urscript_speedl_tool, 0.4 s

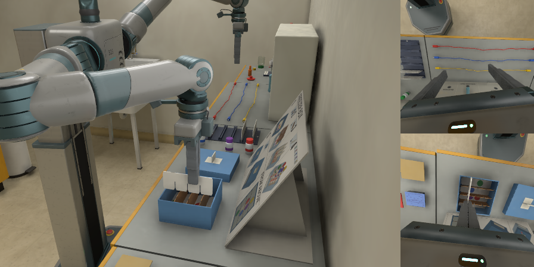R -19 420 683, 0 100 1, 26 -1 96, 0. L 172 296 1560, 0 100 0, 8 0 100, 128. Base. Camera 539, 0 40 92, 100 1 0

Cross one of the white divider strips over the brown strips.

speedl(in_tool([0.000, -0.001, 0.003, 0.00, 0.00, 0.00]), a=5) # right
rq_move(255) # right
speedl(in_tool([-0.001, 0.001, 0.001, 0.00, 0.00, 0.00]), a=5) # left
rq_move(0) # left
set_base([0.000, 0.000, 0.000])
